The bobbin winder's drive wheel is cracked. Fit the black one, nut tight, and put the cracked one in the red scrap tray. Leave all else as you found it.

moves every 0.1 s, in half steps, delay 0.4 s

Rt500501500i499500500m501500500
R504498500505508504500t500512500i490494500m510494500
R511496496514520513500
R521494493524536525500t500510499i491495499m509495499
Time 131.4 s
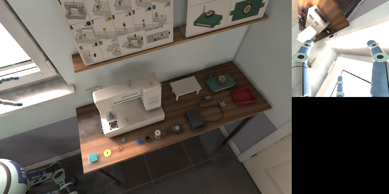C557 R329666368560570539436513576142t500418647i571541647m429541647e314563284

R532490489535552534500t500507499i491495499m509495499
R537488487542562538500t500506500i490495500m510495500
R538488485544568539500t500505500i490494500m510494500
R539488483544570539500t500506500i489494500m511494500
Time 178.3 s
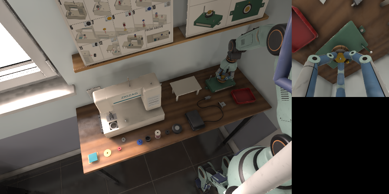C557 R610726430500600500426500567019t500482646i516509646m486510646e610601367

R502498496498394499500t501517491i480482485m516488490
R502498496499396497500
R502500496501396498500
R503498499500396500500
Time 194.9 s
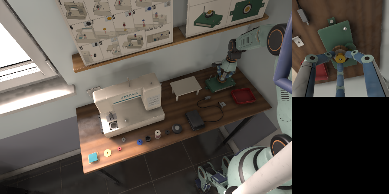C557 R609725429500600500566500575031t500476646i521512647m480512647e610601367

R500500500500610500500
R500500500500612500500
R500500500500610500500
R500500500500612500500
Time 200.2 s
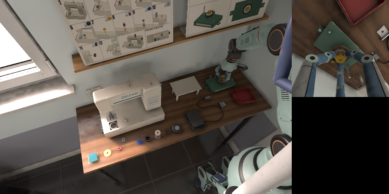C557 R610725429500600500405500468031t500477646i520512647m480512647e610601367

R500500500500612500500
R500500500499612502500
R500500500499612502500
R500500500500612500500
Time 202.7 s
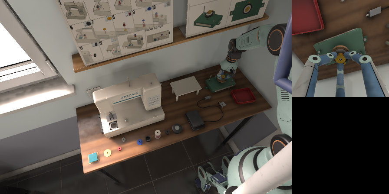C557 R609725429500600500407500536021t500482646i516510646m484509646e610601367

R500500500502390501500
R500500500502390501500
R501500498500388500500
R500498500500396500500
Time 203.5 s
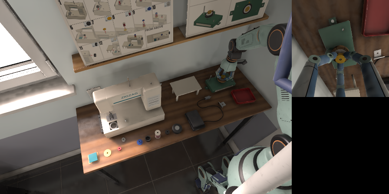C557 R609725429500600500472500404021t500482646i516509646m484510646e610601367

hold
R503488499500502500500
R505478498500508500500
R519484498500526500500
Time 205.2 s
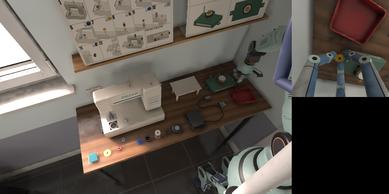C557 R638730425500600500401500511020t500480647i514509646m486510646e625603368

R500532500
R500522500t500509497m503495498
R500512500
Ri496494497m503494498
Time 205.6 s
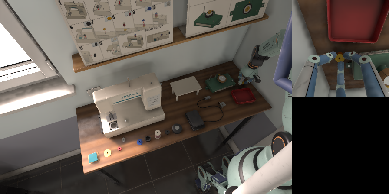C557 R643738425500600500406500535020t500480647i515509646m486509646e628609372

Rt500509496i494493496m504493497
Rt500510496i494492496m505492497
R498508499499500502500t500508497i495494498m504494498
Rt500503499i498498499m501498499
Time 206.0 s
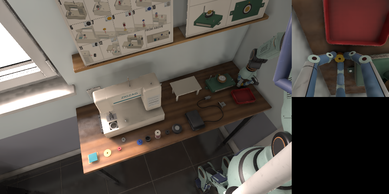C557 R643741425501600501407500536020t500480647i515509645m485509646e628611373

Rt500499500i501501500m499501500
Rt500497500i503502500m497502500
Rt500496500i504502500m496502500
R500504500
Rt500496501m498501500
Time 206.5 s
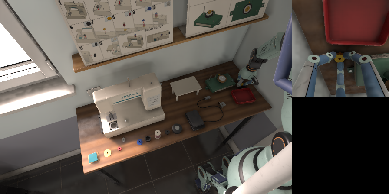C557 R643742425500600500407500536021t500479647i515509645m485509646e628611373

Rt500496501
Rt500495501
hold
R501496498t500495502
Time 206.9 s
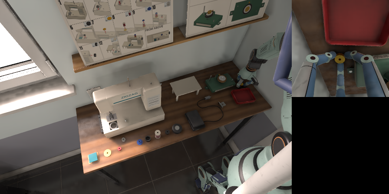C557 R643742425500600500407500536027t500478646i519511645m482511646e628611373

R499478497t500495502
R496456500500496500500t500492501i506504501m493504501
R481440502500486500500t500485500i516509501m484509501
R462434504500474500500t500488499
R436440509500454500500m489506500
R414450512498438499500
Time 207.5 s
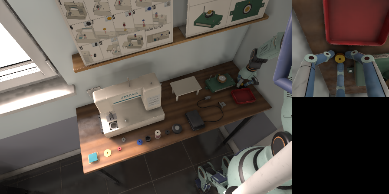C557 R643739425500600500406500535032t500472647i519511645m481512646e627608371

R402464515498428499500i502501500
R403476513500430500500m499500500
R417486511499440502500
R438498508499456502500
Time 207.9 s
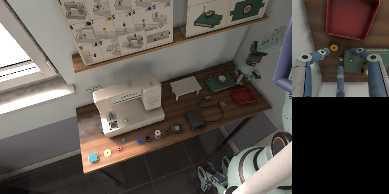C557 R632726426500600501400500510064t500459647i534520647m466520647e620600366

R462518506499472502500
R481534502500486500500t500506500i495497500m505497500
R493540501t500501500i498499500m502499500
R500534500t500505499i494496499m506496499
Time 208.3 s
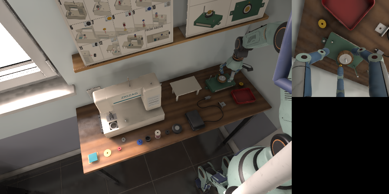C557 R613721429500600500407500463065t500459646i535520647m465520647e611599366

R502518501t500505500i496498500m504497500
R500506500t500504500i496498500m504498500
Rt500504500i501501500m504498500
Rt500501499i497499499m503499499
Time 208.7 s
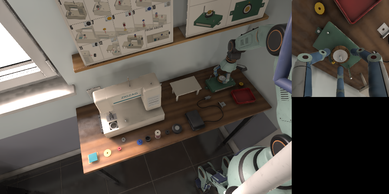C557 R609728429500600500411500454059t500462646i532519647m467519647e610603369

Rt500505499i493496498m507496498
Rt500508498i488493497m510494497
R500498500m510494497
R500482500i489494497
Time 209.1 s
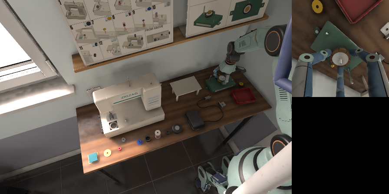C557 R609729429500600500411500454051t500466646i530517646m471517646e610604369

R502466501m511495497
R503460499
R504464495
R517482484500496500500
R533498469500494500500
R551516454500492500500
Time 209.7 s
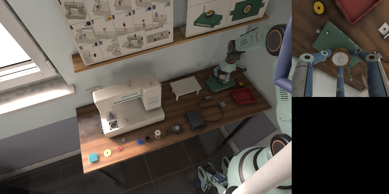C557 R610725429500600500411500454050t500467646i529517646m471516646e610600367

R563526444500490500500
R568532437500488500500
R568530437500488500500
R564528440498488499500
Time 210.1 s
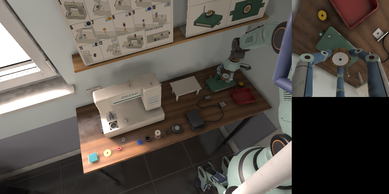C557 R614722425500600500413500451050t500467646i529517646m471516646e613596364

R560528445498490499500
R545522457500492500500
R529514472
R515506487498498499500
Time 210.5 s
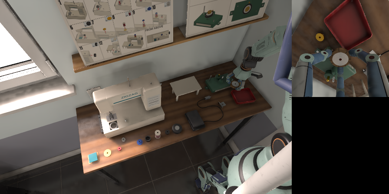C557 R629729411500600500417500444050t500467646i529517646m471517646e621594362

hold
R500500500
hold
hold
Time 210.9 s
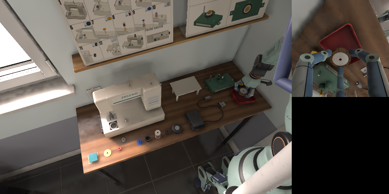C557 R638733403500600500420500440050t500467646i529517646m471517646e625594362

hold
R499512502
R498526504m511493496
R499532502
R498530499
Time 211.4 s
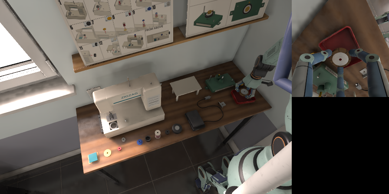C557 R638733403500600500420500440050t500467646i529517646m471517646e625594362

R498524499
R500518500
hold
hold
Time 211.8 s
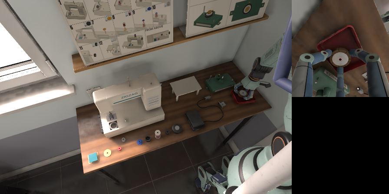C557 R638739403500600499420500440050t500467646i529517646m471516646e625599365

hold
Rt500504499i495497499m505497499
Rt500501500i499500500m501500500
Rt500498500i502501500m498501500
Rt500497500i503502500m497502500
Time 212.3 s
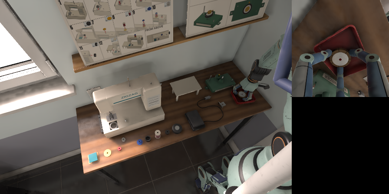C557 R638741404500600500420500440053t500465646i530517646m470517646e625600366

Rt500497500m498501500
Ri502501500
hold
Rt500499500i502501500m498501500
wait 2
R500496500
R500488500t500499500
R498474499
R496458500502500501500
R483450503504498500500t500511500i490495500m510495500
R464452505506496501500
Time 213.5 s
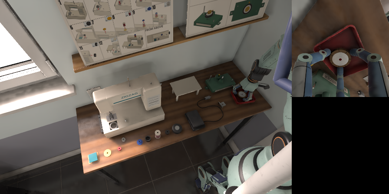C557 R638740404500600500420500440058t500463646i532519646m467518646e625599366

R441456507508492502500t500512500i490494500m510495500
R421460511512488503500t500512500i491494500m510495500
R408462511514486502500t500510500i491494500m509495500
R405464512516486503500t500503499i496498499m504498499
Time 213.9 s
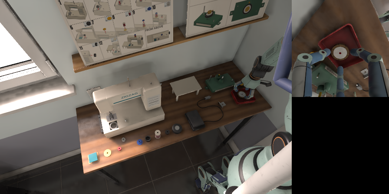C557 R635731404500600502421501439050t500468646i529517646m471516646e622592360

R401464512517484506500t500503500i497499500m503498500
R400464514516484508500t500502499i498499499m502499499
R400468514514484507500t500506499i494496498m506496498
R398470513514484507500t500500501i500499500m500499500
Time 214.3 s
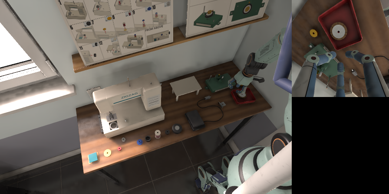C557 R618723406498599511426506433023t500481646i518510646m482510646e613585353

R396474514514484507500t500502499i497498499m503498499
R396476514512482508500t500499500i501501501m499501501
R395480516512482508500t500504499i496498499m504498499
R395484516509482509500t500500501i501501501m499500501
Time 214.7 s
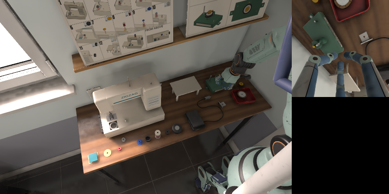C557 R596715409492597522435512425015t500485645i514508645m486508645e605581347

R395488516507482508500t500503499i496498498m504498498
R394492518507482508500t500497501i502501502m498501502
R394498518507480508500t500497501
R392504517505480507500m497502502
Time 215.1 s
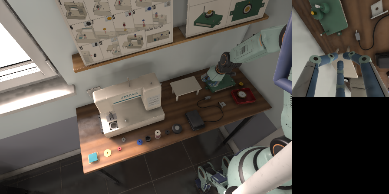C557 R573711413484594529444516419013t500486645i513507645m487507645e598581345

R394510518502480505500
R396516517497480505500
R399524516496478505500
R402530515492478503500
